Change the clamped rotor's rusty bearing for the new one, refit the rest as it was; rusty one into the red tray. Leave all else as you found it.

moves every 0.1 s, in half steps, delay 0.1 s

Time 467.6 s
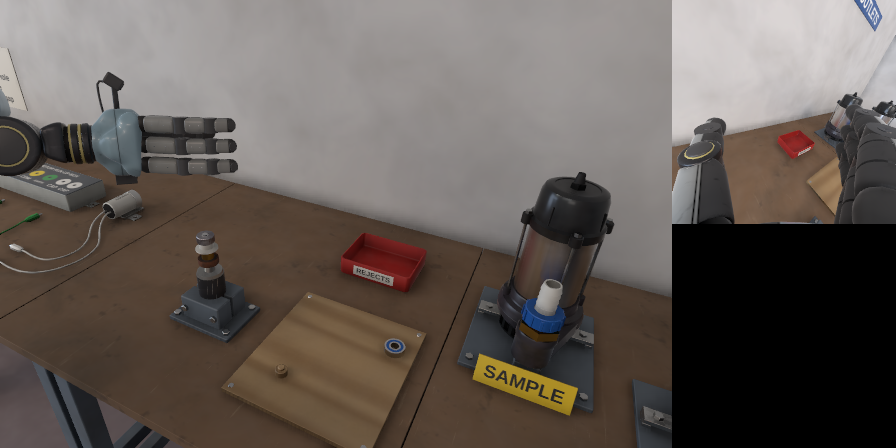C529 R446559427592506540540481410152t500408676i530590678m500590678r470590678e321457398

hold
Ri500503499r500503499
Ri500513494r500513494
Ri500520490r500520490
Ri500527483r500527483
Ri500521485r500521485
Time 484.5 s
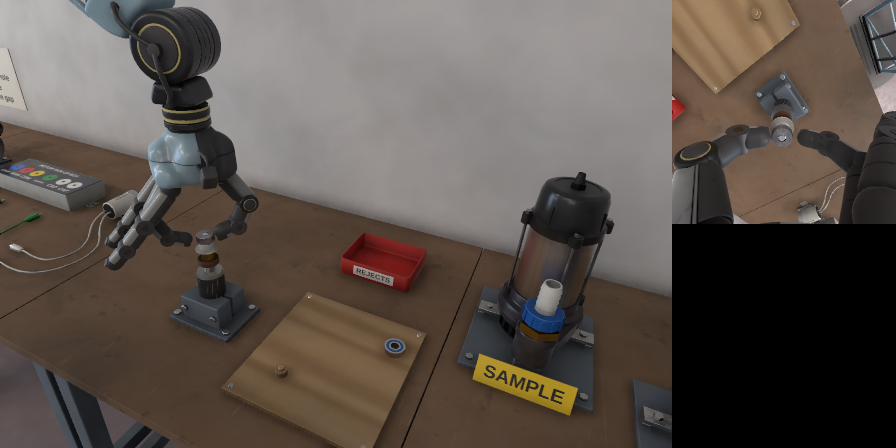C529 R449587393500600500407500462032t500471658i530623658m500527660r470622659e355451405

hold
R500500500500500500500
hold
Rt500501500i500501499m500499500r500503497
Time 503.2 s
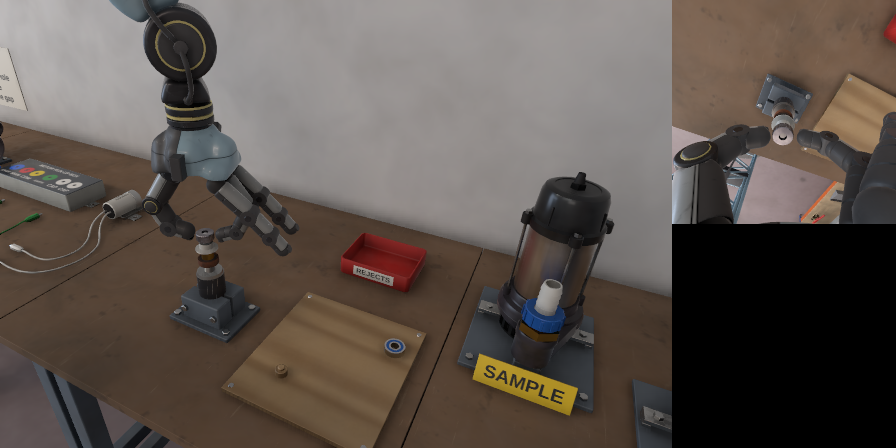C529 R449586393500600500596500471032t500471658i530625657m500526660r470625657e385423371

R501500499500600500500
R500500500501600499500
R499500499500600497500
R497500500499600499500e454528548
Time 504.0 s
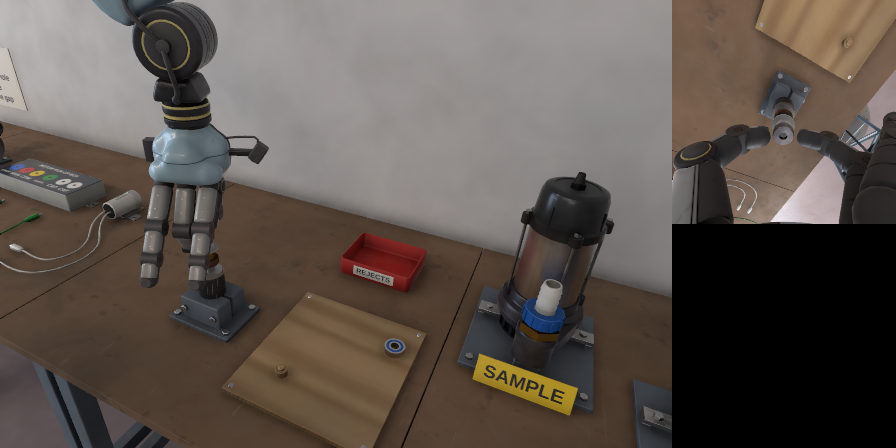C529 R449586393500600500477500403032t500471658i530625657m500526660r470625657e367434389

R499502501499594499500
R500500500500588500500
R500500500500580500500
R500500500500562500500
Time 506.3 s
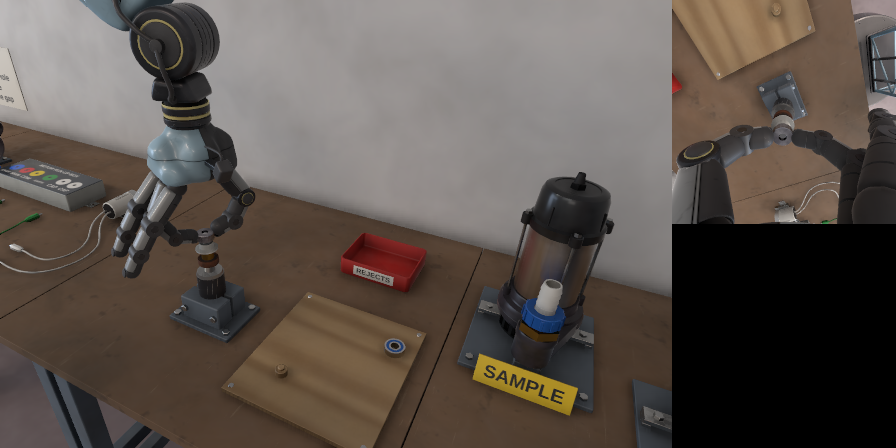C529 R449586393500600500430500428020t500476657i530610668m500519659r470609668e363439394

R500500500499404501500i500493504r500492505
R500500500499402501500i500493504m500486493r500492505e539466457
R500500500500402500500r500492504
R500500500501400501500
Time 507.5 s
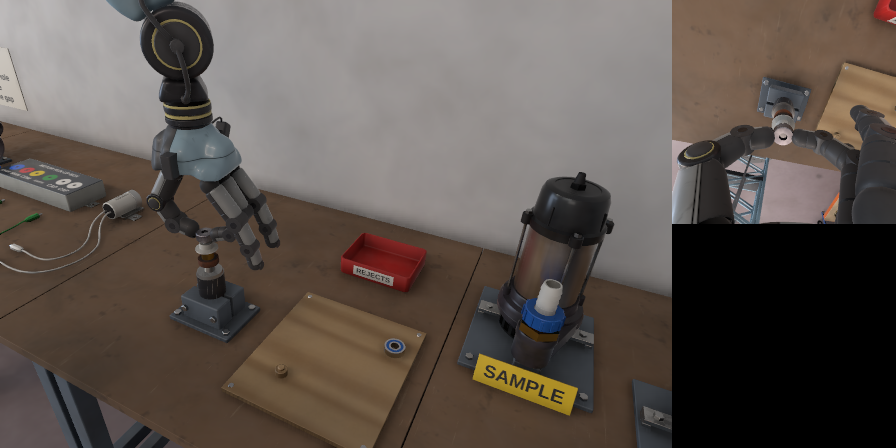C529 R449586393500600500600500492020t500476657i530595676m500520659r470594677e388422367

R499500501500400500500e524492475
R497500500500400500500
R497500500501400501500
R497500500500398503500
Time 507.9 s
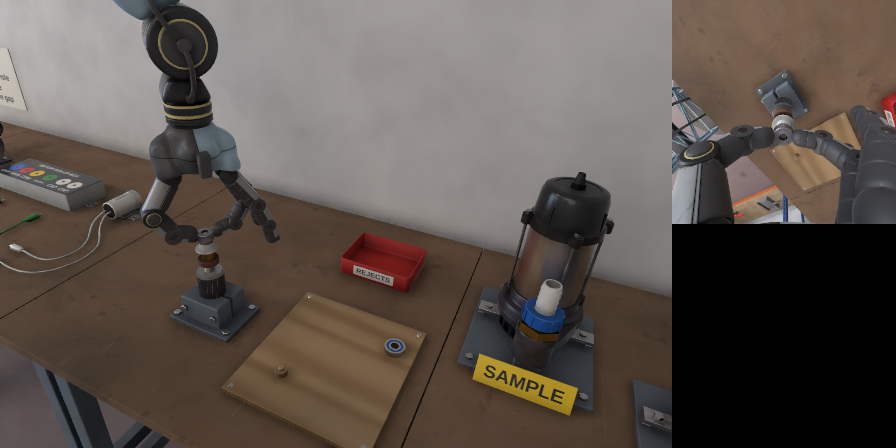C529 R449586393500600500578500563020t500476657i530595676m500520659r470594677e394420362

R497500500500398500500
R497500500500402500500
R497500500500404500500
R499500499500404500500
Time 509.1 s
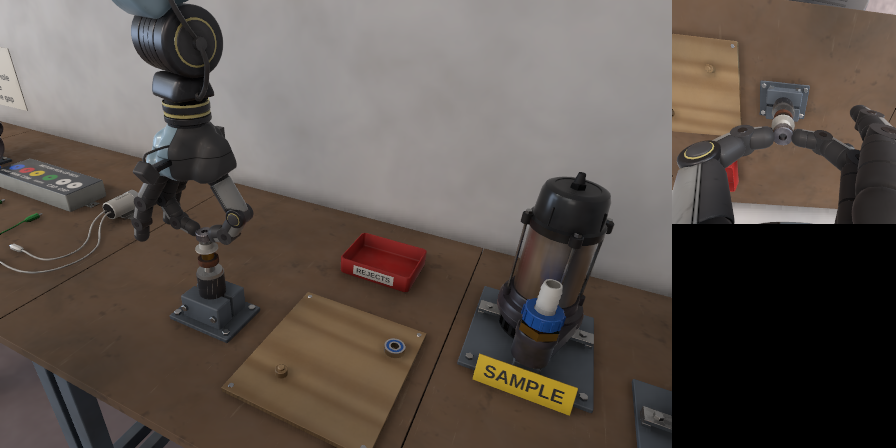C529 R449585393500600500403500524020t500476657i530595676m500519659r470594677e408418347

R499498499501406501500
R500496497501414501500
R500496500500426500500
R500498500500446500500
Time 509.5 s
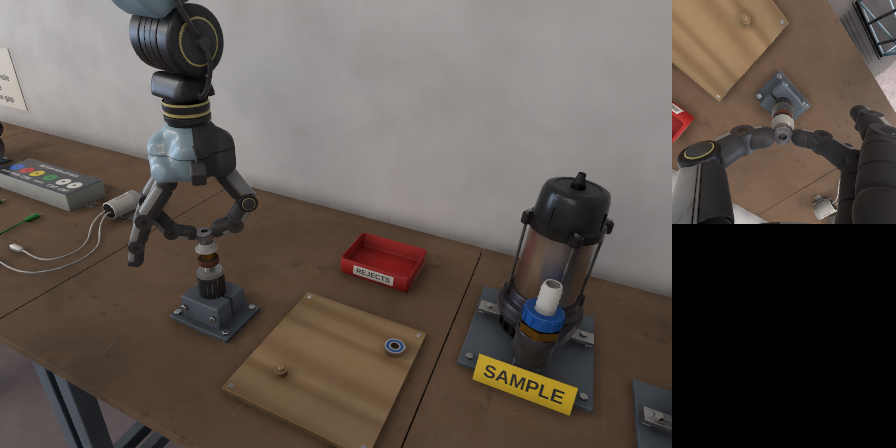C529 R449585393500600500409500457020t500476657i530595676m500519659r470594677e412418343

R500500500500468500500
hold
R499500499500498500500
hold
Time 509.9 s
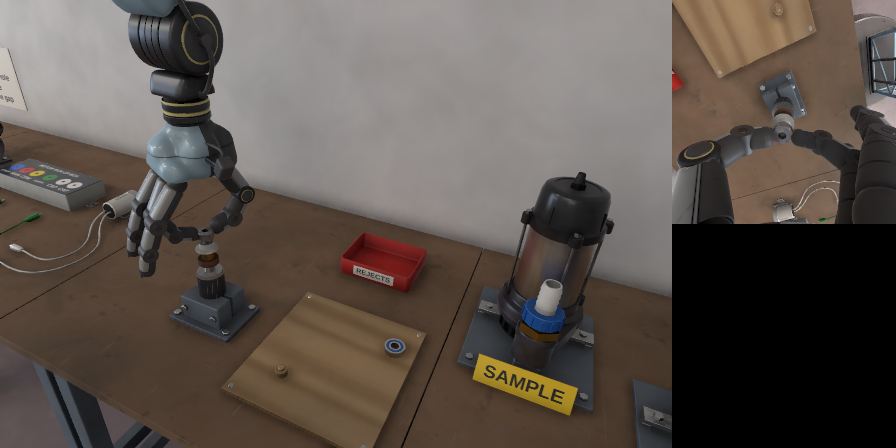C529 R449585393500600500420500439019t500476657i530595676m500519659r470594677e413418342

hold
Rt500508497m500486492
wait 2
Rt500505498m500491495
R499500499500502500500t500501500m500498500
Rt500499500m500501500
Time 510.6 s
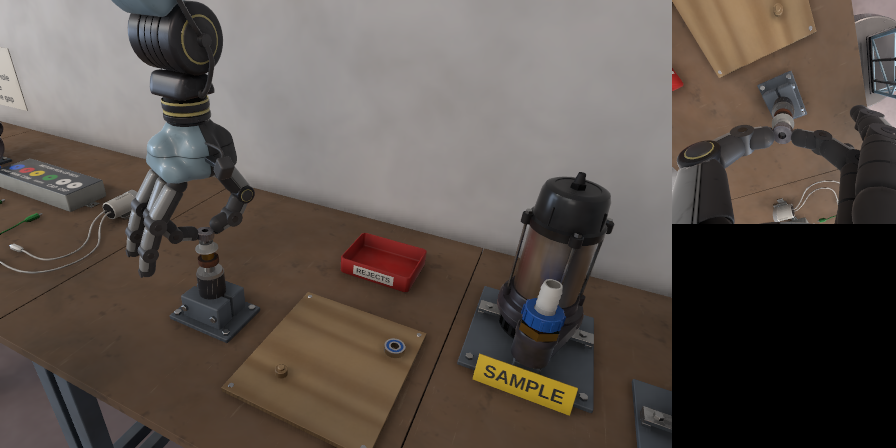C529 R449585393500600500420500439020t500476657i530595676m500519659r470594677e413418342

R500500500500504500500
Rt500499500m500501500
R500500500500508500500t500499500m500501500
R500500500500530500500t500495500m500504500
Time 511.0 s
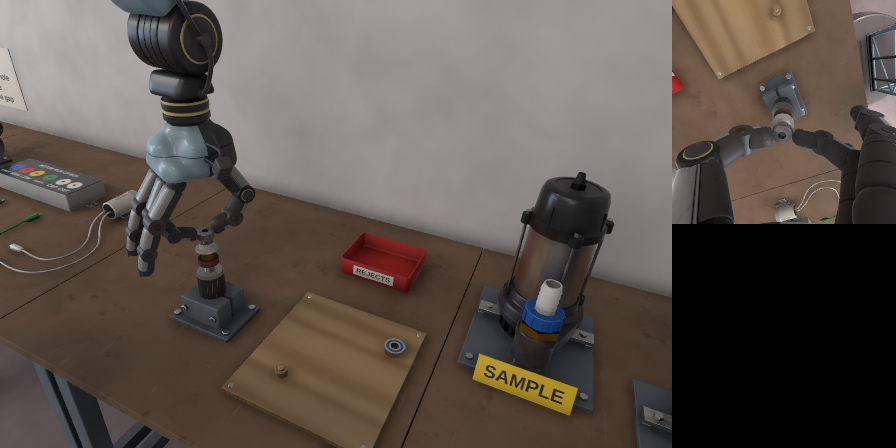C529 R449585393500600500419500441022t500475657i530595676m500520660r470594677e412418342

R500502500500554500500t500494500i500513493m500506499r500514493
R500502500500576500500t500496501i500517491m500505500r500519489
R500500500500590500500t500500501i500517490r500522486e478498523
R499498501500596500500i500515490r500515489
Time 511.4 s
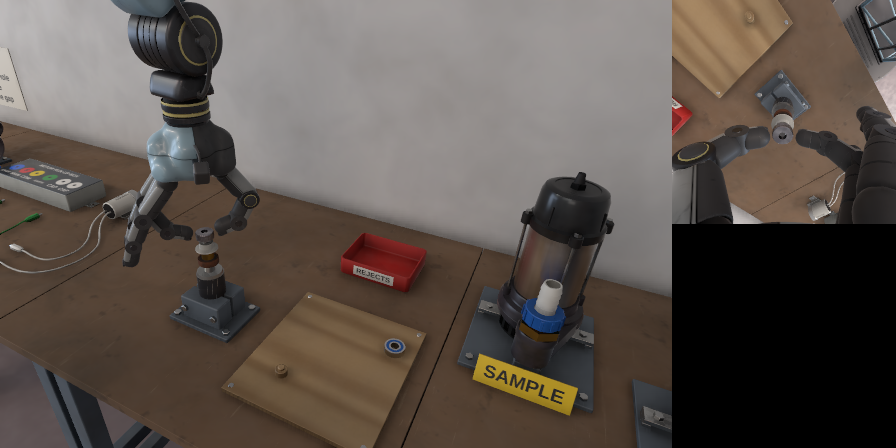C529 R449585393500600500401500483033t500470658i530608669m500526660r470609669e409418345

R500500503500596500500i500513490r500511491
R501500501500596500500r500507494
R500500500500594500500i500505495
R500500500499594501500
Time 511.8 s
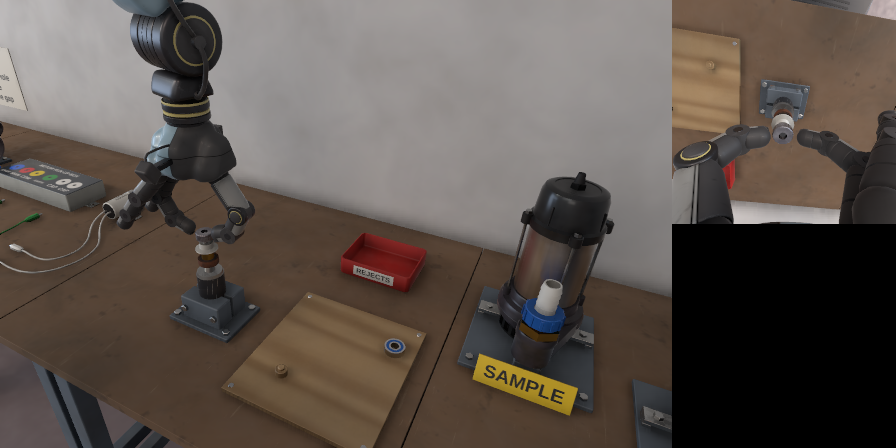C529 R449585393500600500415500553032t500471658i530622659m500526660r470623658e405418350

R500500500499596501500i500502499r500501499
R501500501499596499500
R501500501499594499500
R500502500500594500500
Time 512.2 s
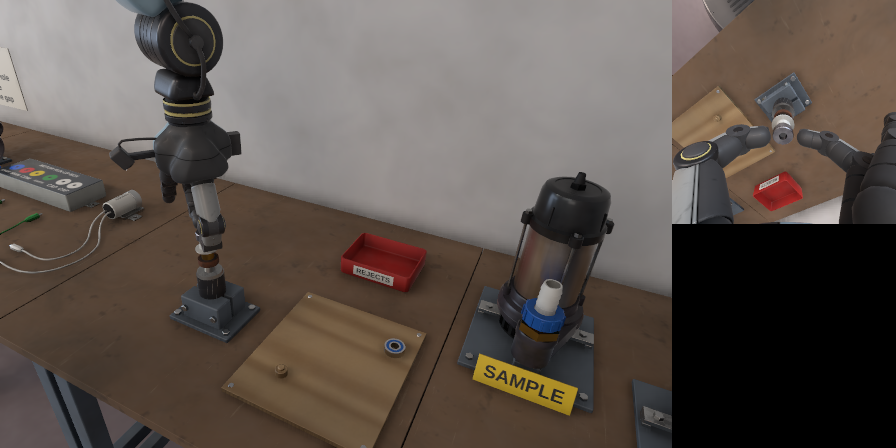C529 R449585393500600500472500596032t500471658i530625657m500526660r470624657e401418354

R501502499500596500500e475504526
R501500499499598499500
R500500503499600499500
R501500501500600500500
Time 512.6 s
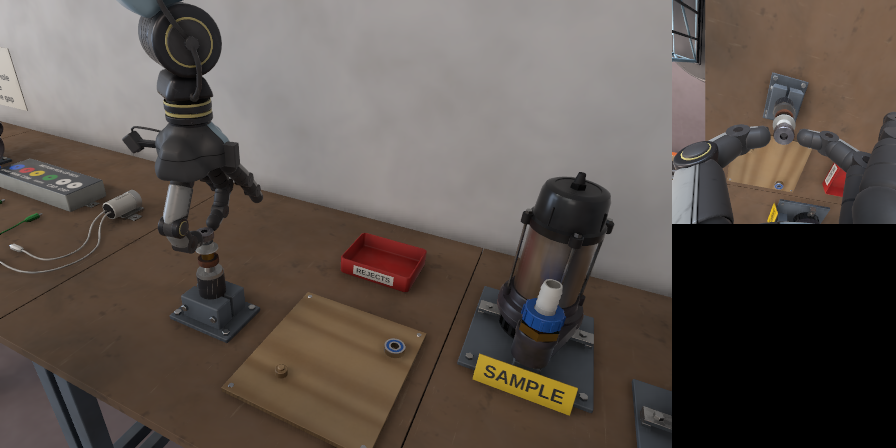C529 R449585393500600500544500590032t500471658i530625657m500526660r470624657e396419360

R501500499500600500500
R500500497499600499500
R500500500499598499500
R500500500501598499500
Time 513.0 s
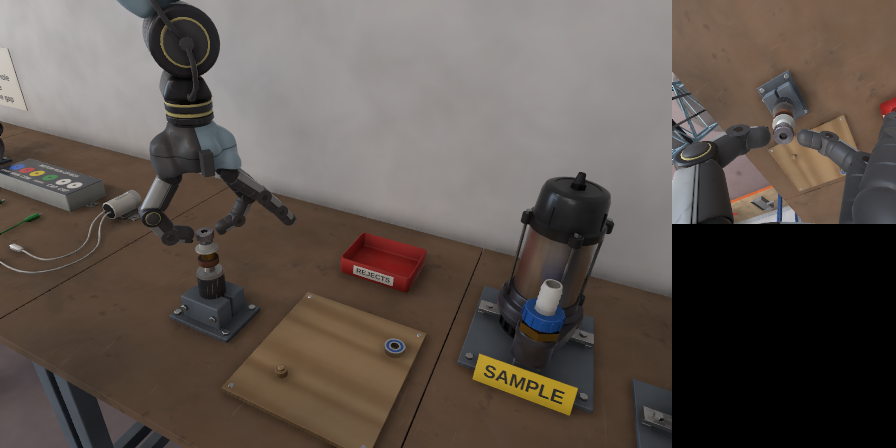C529 R449585393500600500594501534032t500471658i530625657m500526660r470624657e390421365

R501500499501600499500e467512532
R500502497499600499500
R497502500499600499500
R499500499500600500500
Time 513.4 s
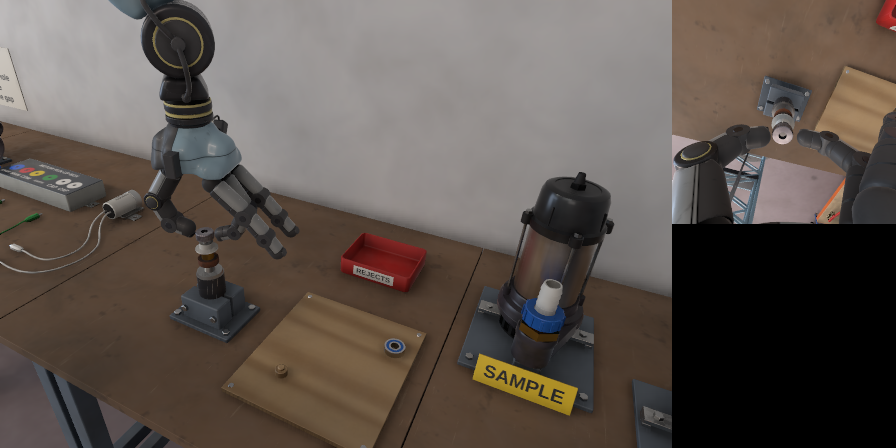C529 R449585393500600500592500460032t500471658i530625657m500526660r470624657e383424372

R499500499500598500500
R500502500499598499500
R499500501499600499500
R500500500500600500500
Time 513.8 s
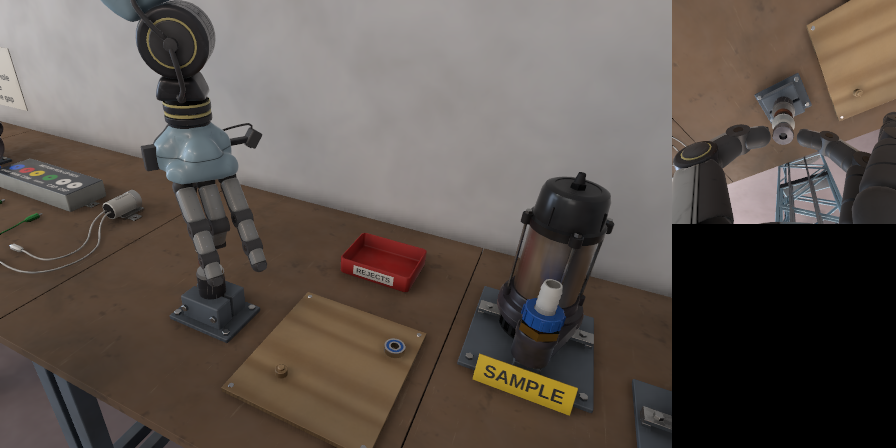C529 R449585393500600500539500408032t500471658i530625657m500526660r470624657e375428380

R499500499500600500500
R500502500499598499500e454536550
R499502501499598499500
R499502501500596500500
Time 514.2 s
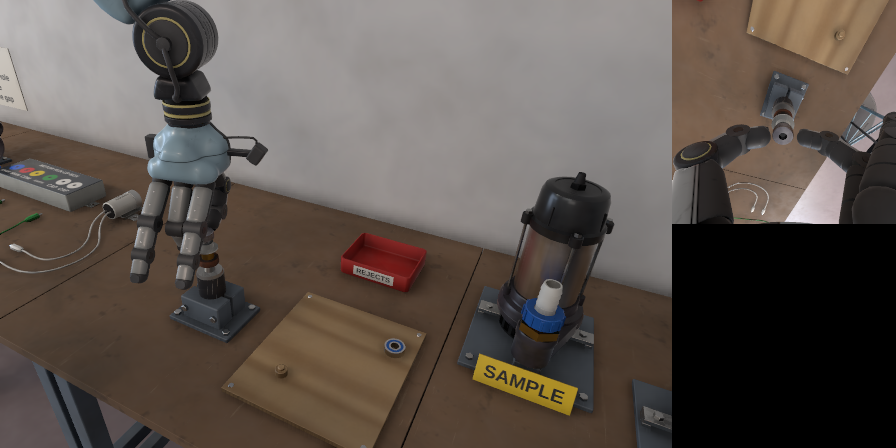C529 R449585393500600500465500406032t500471658i530625657m500526660r470624657e366435391

R500500500501590499500e461542543
R501500499500584500500
R499500499500568500500
R500500500500546500500
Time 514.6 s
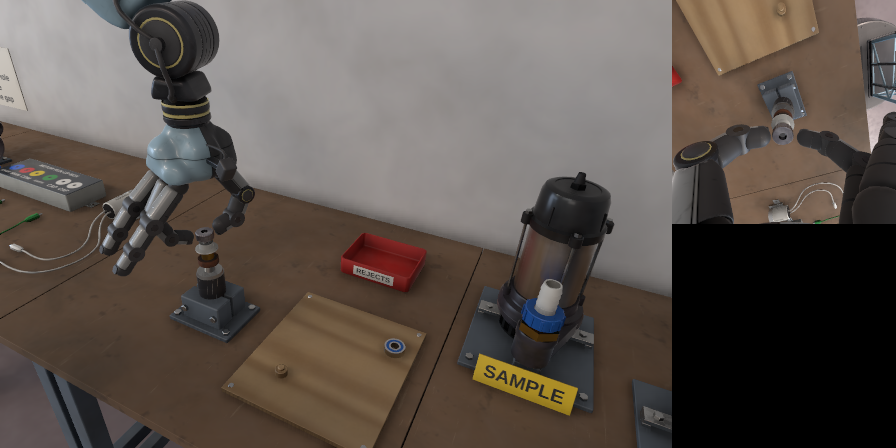C529 R449585393500600500415500448032t500471658i530625657m500526660r470624657e359444399

R500500500500524500500
R500500500500510500500
hold
hold
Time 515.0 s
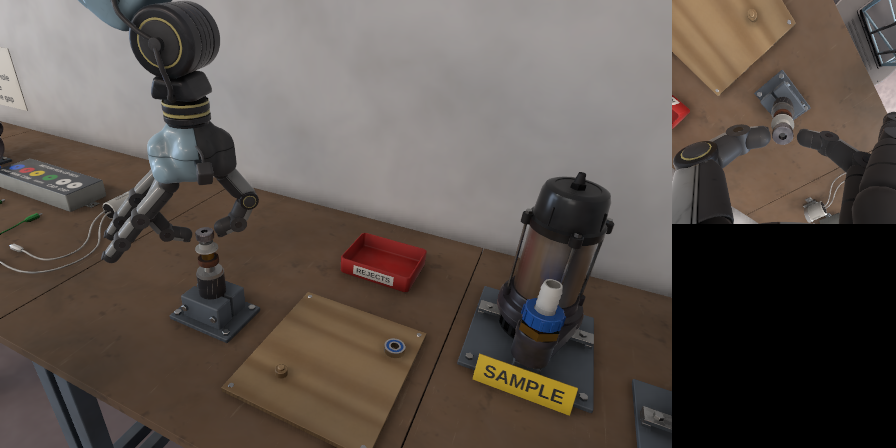C529 R449585393500600500407500463032t500471658i530625657m500526660r470624657e357445401

hold
Rt500504500m500496500
Rt500505500m500495500
Rm500495500
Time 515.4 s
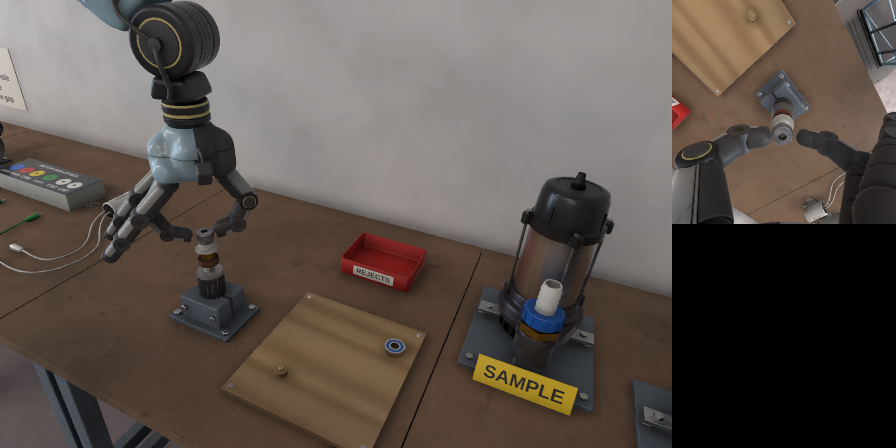C529 R449585393500600500407500463027t500474658i530625657m500524660r470624657e357445400

Rt500499500m500495500
Rm500499500
Rt500503498i500498502m500495498r500498502
Rt500508496i500494505m500490494r500495505
Rt500510495i500492506m500486492r500493506
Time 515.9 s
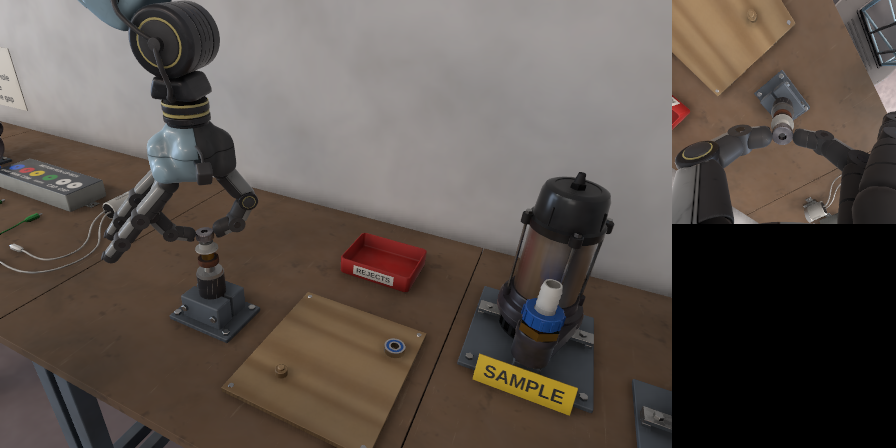C529 R449585393500600500407500463022t500474658i530623659m500520659r470623658e357445400

R500500500500482500500i500492506m500487494r500492506
R500500500500456500500t500510496i500492506m500487494r500492506
R501500499500434500500i500492505r500492506
R501500499500418500500i500492505r500492505
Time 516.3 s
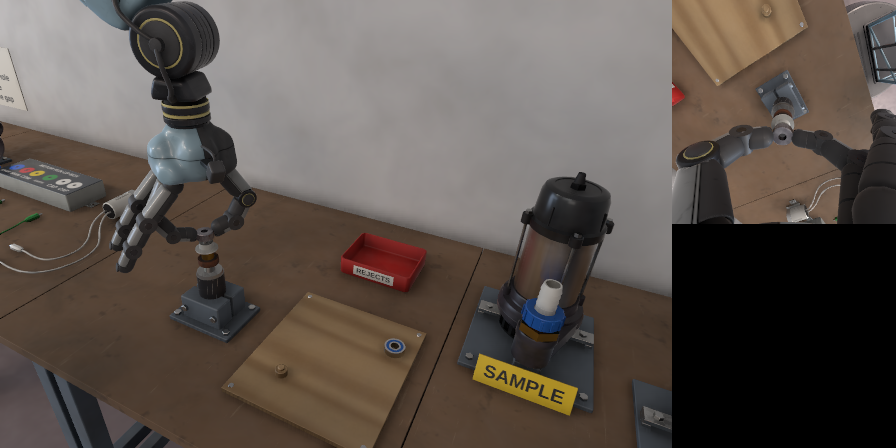C529 R449586393500600500422500438021t500475657i530612667m500520659r470613666e361441397

R501500499500410500500i500492505r500492505e533462460
R501500499499406501500i500492505m500486494r500492505
R500500500499404501500i500492505r500492505
R500500500500402500500i500492504r500492504
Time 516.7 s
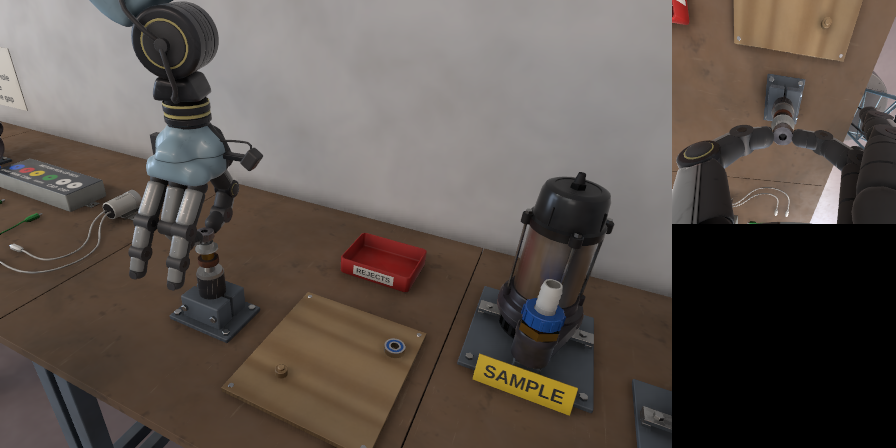C529 R449586393500600500481500402021t500476657i530602673m500520659r470603673e369433387

R501500499501400501500
R501500499501400501500i500496502r500496501
R503500500500400500500i500497501r500496501e536476462
R500500500500400500500
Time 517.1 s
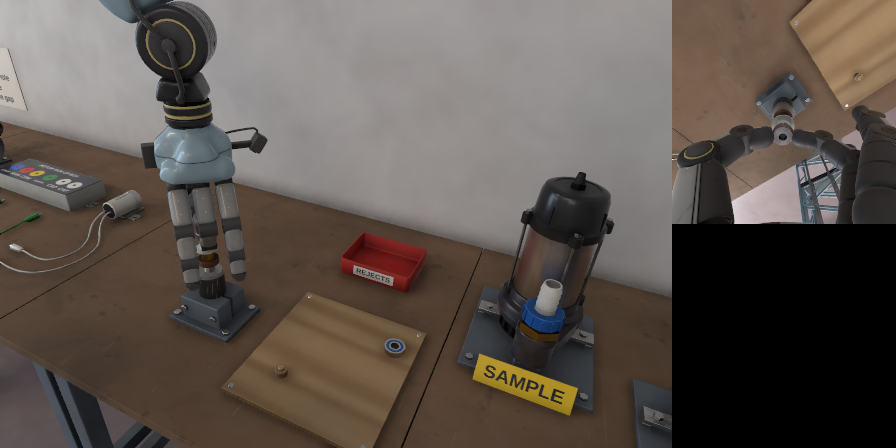C529 R449586393500600500554500416021t500476657i530596676m500520659r470596675e378426377

R499500501500400500500
R500500500500400500500
R500500500499400501500
R501500501499400501500
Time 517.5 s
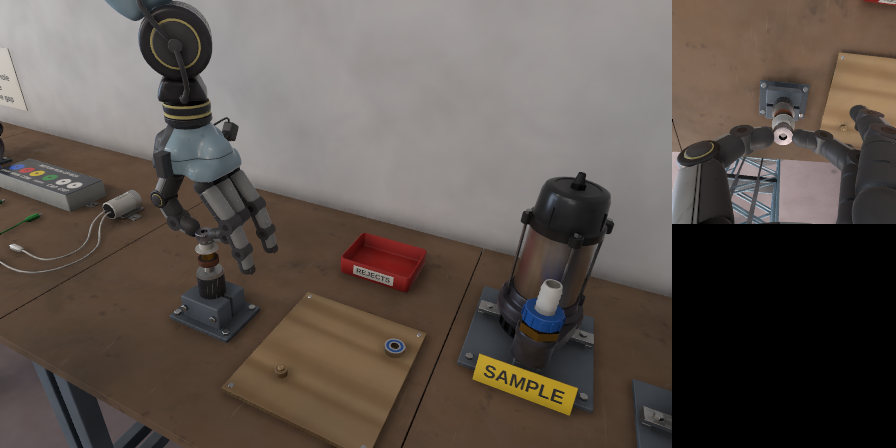C529 R449585393500600500597500477021t500476657i530595676m500520659r470594676e386422370

R500500500501400501500
R500500500501400501500e528492471
R500500500500400500500
R499500501500398500500
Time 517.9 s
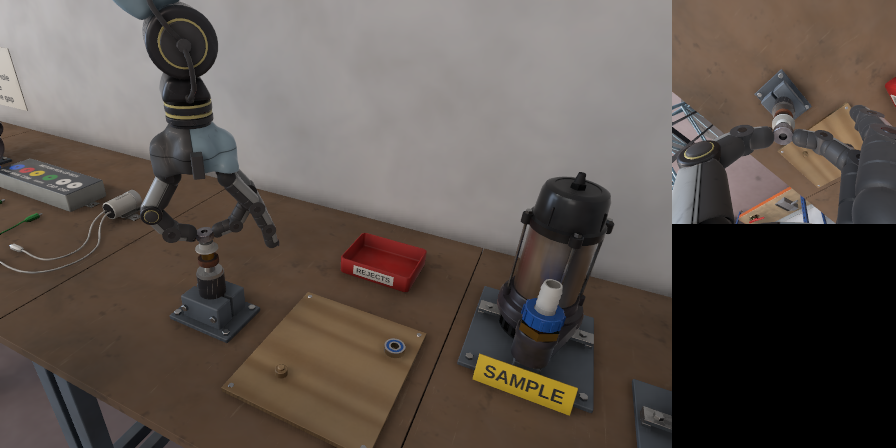C529 R449585393500600500586500550021t500476657i530595676m500520659r470594676e392420363

R500500500501400501500
R500500500500400503500
R499500501500400500500
R497500500500402500500
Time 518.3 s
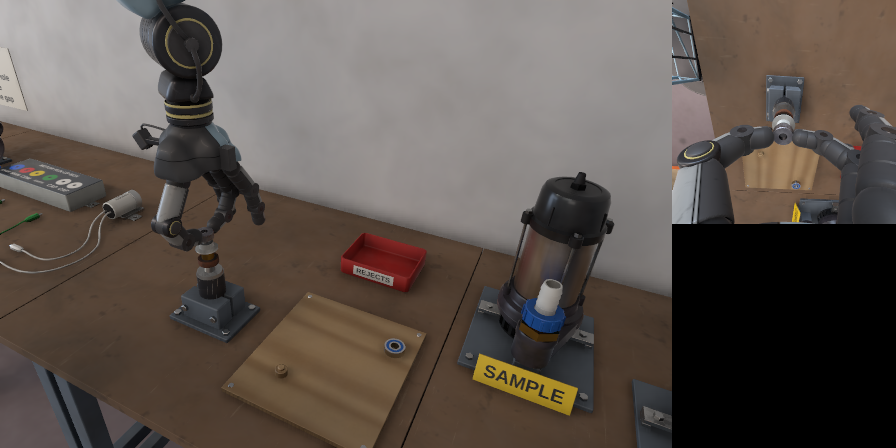C529 R449585393500600500527500596021t500476657i530595676m500520659r470594676e398419357

R499500499500404500500
R499500499500404500500e518498484
R499500499501404501500
R499500499501404501500
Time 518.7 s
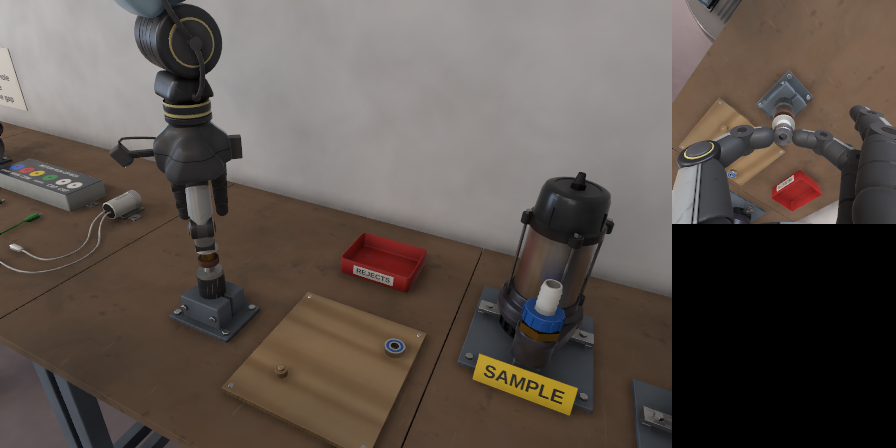C529 R449585393500600500456500590021t500476657i530595676m500520659r470594676e403418353

R499500499500404500500
R499500499500404500500
R499502499500404500500
R499500499501404501500
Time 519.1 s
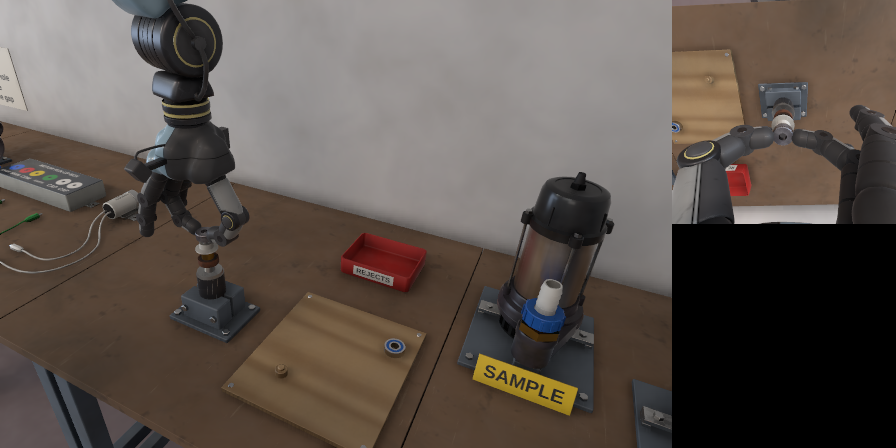C529 R449585393500600500407500537021t500476657i530595676m500520659r470594676e407418348

R499500499501404501500e517500483
R500500497500406500500
R499498499500412500500
R500496497500422500500
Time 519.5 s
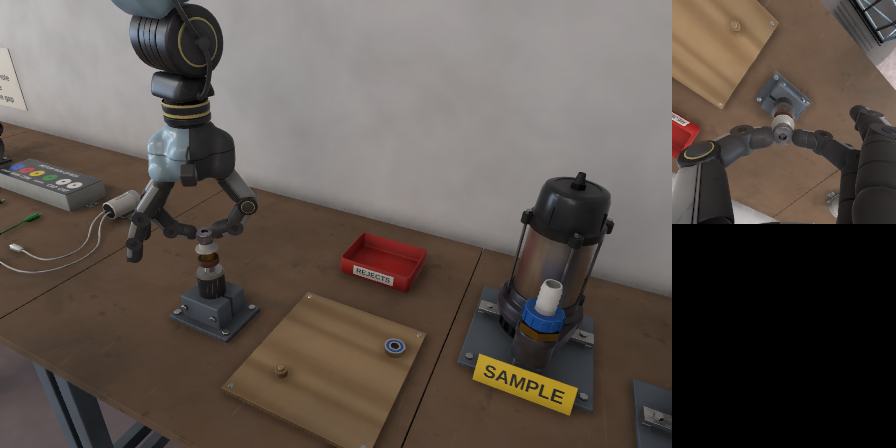C529 R449585393500600500405500468020t500476657i530595676m500519659r470594676e411418344

R499496499500442500500
R500498500500462500500
R500500500501480501500
hold
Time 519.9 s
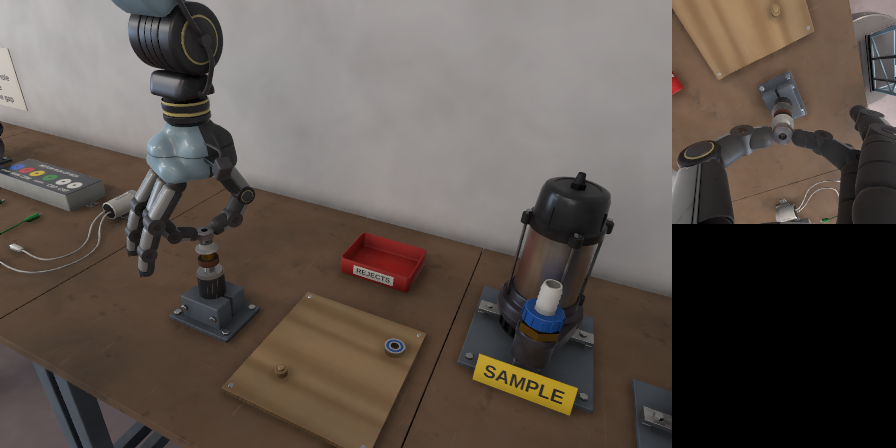C529 R449585393500600500421500439020t500476658i530595676m500519659r470594676e413418342

hold
hold
hold
R499498499500502500500t500504498m500493497
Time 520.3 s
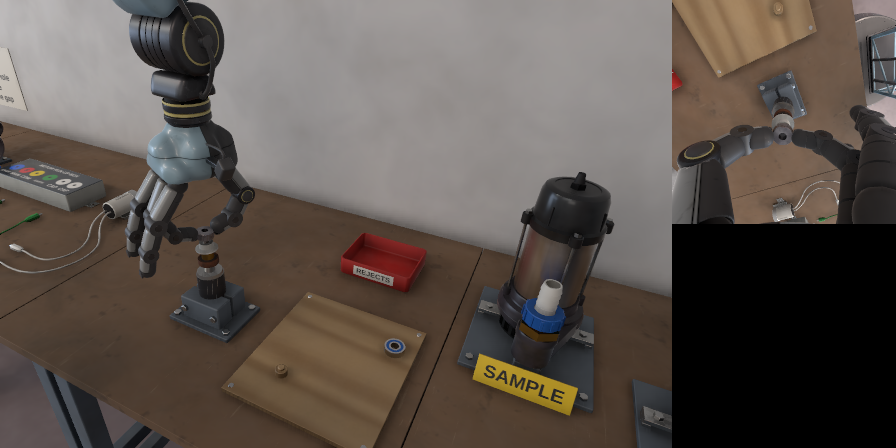C529 R449585393500600500421500439020t500476658i530595676m500519659r470594676e413418342

Rt500500499m500499500
R500500500500502500500t500499500m500501500
hold
R500500500500504500500t500499500m500501500
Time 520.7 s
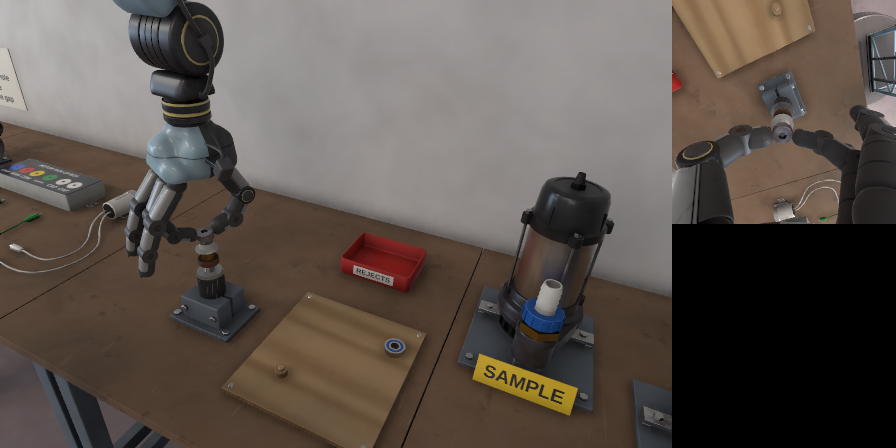C529 R449585393500600500420500440023t500474658i530595676m500521660r470594676e413418342

R500500500500510500500i500502499m500502500r500502499
R500500500499530499500t500495500i500504498m500505500r500504498
R500500500499554499500
R499500501500576500500t500497500i500508496r500509496
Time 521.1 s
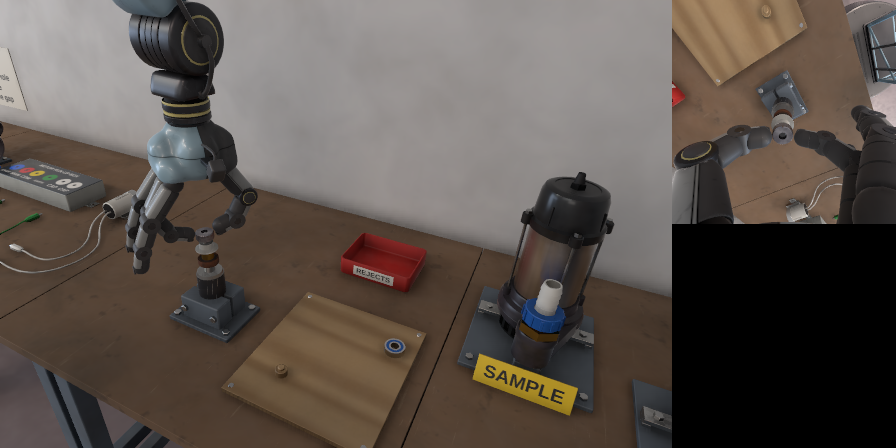C529 R449585393500600500408500460030t500471658i530597675m500525660r470597675e411418343

R500500500500588500500t500500501i500517491r500517491
R501500501500594500500t500501500i500519488r500516490
R500500503500596500500i500516488r500515490
R500500500500596500500i500511491r500511492
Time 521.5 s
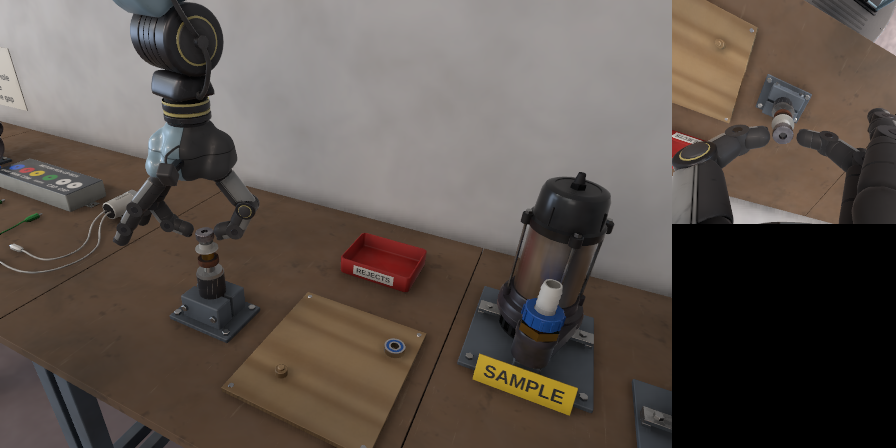C529 R449585393500600500404500528032t500471658i530617663m500526660r470615664e408418347

R500500500499596499500i500507494r500508494
R500500500499596499500i500504497r500505496
R501500501500594500500r500503497e476502525
R503500500500594500500i500501499r500502498
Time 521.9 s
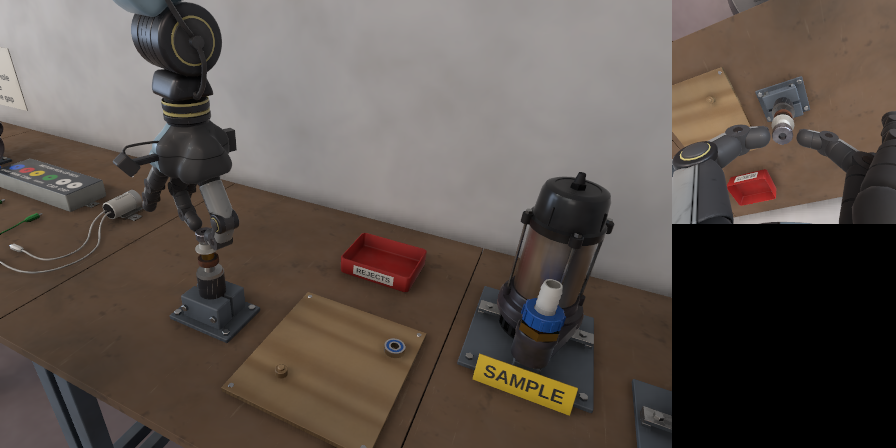C529 R449585393500600500447500585032t500471657i530624657m500526660r470623658e403418352

R500500500500596500500
R500500500500596500500
R500500500500596500500i500501500
R500502500500598500500
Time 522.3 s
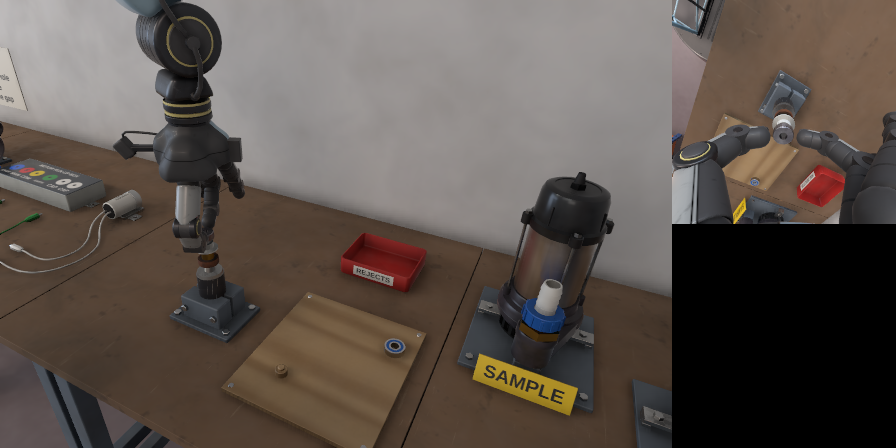C529 R449585393500600500517500598032t500471657i530625657m500526660r470624657e399419356

R500502500499598499500
R501500499499598499500
R500500500500600500500
R500500500500600500500
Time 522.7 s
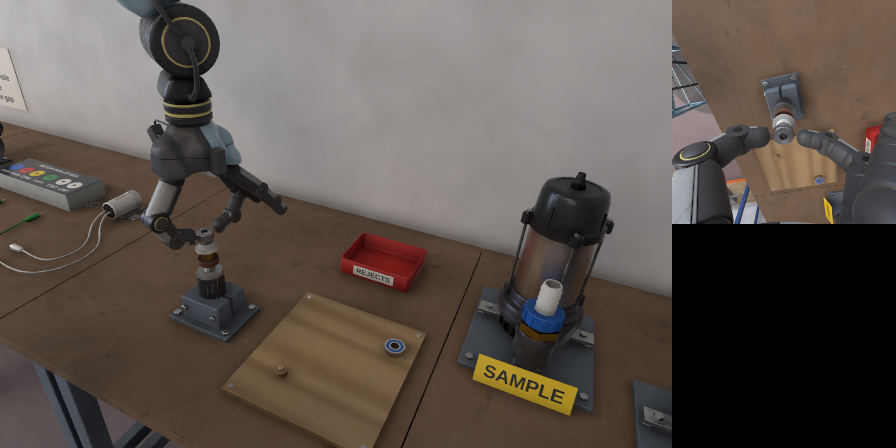C529 R449585393500600500580500560032t500471657i530625657m500526660r470624657e394420361

R500500500500600500500e470510532
R500500500500600500500
R500500500499600499500
R501500499499598499500
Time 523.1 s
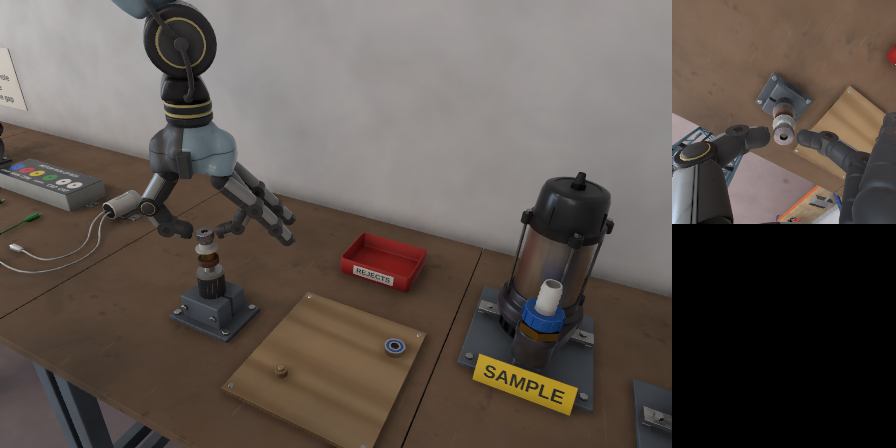C529 R449585393500600500599500487032t500471657i530625657m500526660r470624657e387422368

R499500499499598499500
R499502499500600500500
R500502500500600500500
R500500500499600499500e458522543
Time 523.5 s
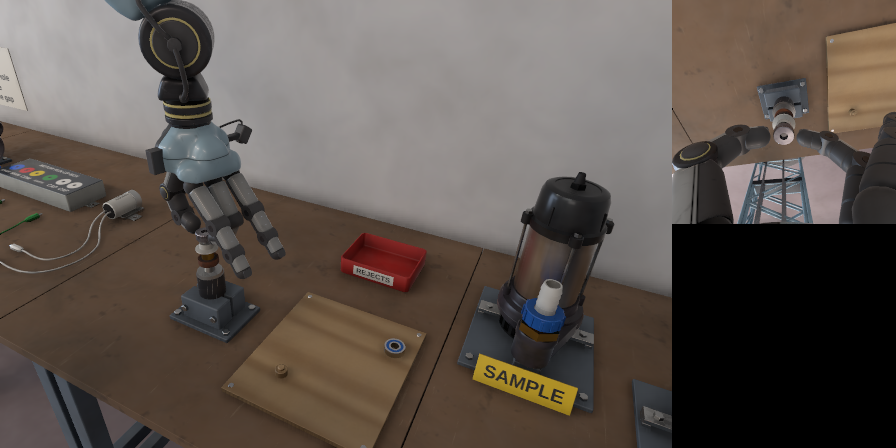C529 R449585393499600500563501423032t500471657i530625657m500526660r470624657e381425375

R499500499499598499500
R499502499500598497500
R500502500500600500500
R499500501500600500500e453538549
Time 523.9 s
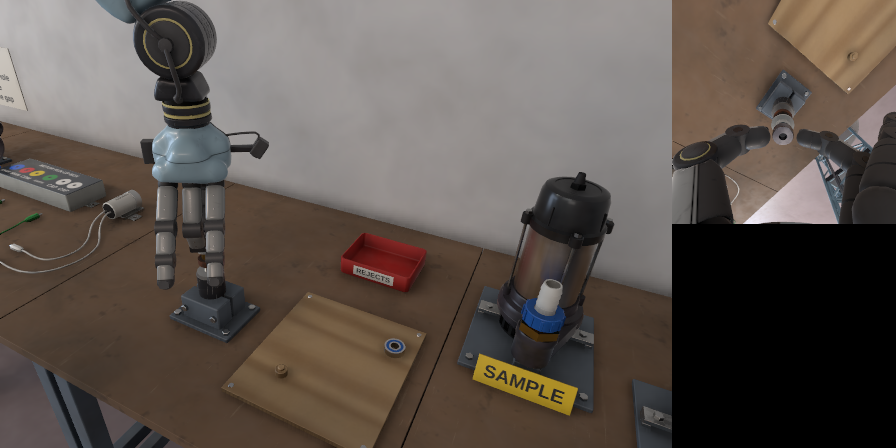C529 R449585393500600500493500400032t500471657i530625657m500526660r470624657e372431385

R499500501499598499500
R499500499499596499500
R500502500500590500500
R500502500500584500500
